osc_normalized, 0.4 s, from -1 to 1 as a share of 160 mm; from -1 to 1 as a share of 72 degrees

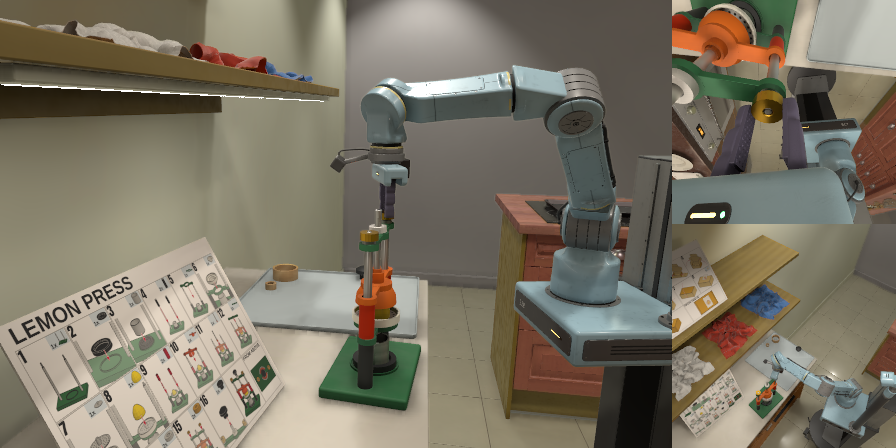R 575 174 302, 0 0 -100, 10 -100 0, 29. Base. Camera 733 1178 495, -6 -97 -22, -100 6 1

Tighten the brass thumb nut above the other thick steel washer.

[-0.048, 0.008, 0.001, 0.005, 0.004, -0.414, 0.35, 0.000, 0.000, 0.000]
